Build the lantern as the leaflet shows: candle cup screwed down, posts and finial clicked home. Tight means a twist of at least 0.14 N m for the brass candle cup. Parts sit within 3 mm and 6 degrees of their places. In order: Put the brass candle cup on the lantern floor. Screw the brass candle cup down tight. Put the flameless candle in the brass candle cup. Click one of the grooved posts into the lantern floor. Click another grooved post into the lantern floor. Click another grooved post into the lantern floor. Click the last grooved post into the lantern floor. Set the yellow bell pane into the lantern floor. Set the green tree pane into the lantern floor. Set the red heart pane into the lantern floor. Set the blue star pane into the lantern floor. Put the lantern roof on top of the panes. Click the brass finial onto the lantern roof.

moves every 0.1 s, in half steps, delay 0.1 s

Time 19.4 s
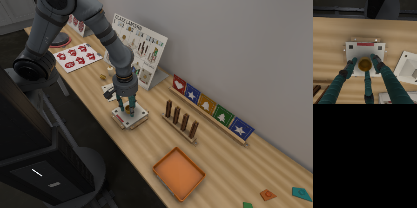C549 R472661383500600499400500497052e440539382

R500500500502398501500
R500500500500422500500
R500500500500462500500
hold
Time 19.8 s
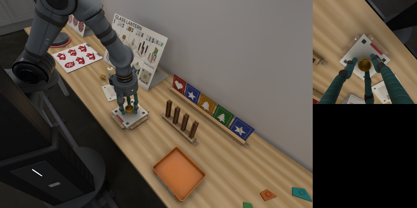C549 R472661383500600499422499437052e440538380

hold
R500500500500502500460
R500500500500500500460
R500500500500500500460
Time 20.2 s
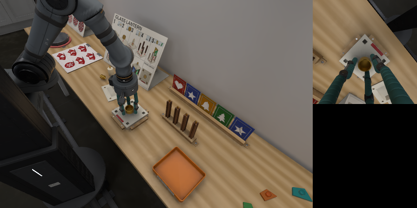C549 R472661383499600500423499436048e440538380

R500500500500500500460
R500500500500500500460
R500500500500500500490
R500500500500500500490
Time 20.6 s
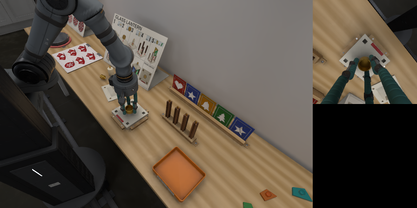C549 R472661383499600500423499436041e440538380

R500500500500500500490
R500500500500524500500
R500500500500568500500
R500500500500596500500
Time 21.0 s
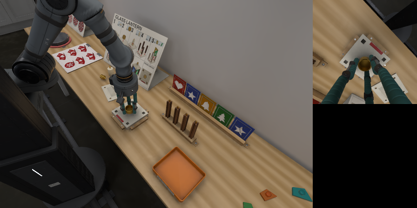C549 R472661383499600500415499448041e440539380

R500500500500604500500
R500500500498606499500
R500500500498606499500
R500500500498604499500
